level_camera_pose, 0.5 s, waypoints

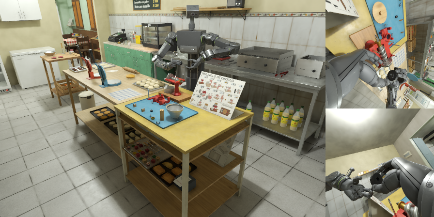R 147 456 1959, 89 1 -45, -37 -56 -75, 28, tips 12 18 105, 20 59 106, 5 59 105, -9 36 47, -18 35 43. L 214 456 1928, -90 0 44, 18 -91 36, 47, tips 12 -10 105, 20 -69 106, 5 -69 105, -8 -34 55, -18 -33 50. Base. Camera 765, -1 42 91, 100 3 0
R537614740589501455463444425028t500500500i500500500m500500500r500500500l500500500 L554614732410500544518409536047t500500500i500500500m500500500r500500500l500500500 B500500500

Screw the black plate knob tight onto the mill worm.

R541595761586498448453454425013t501513497i499493499m500493498r500499500 L549613730421520558523421557047i500501500m500501500
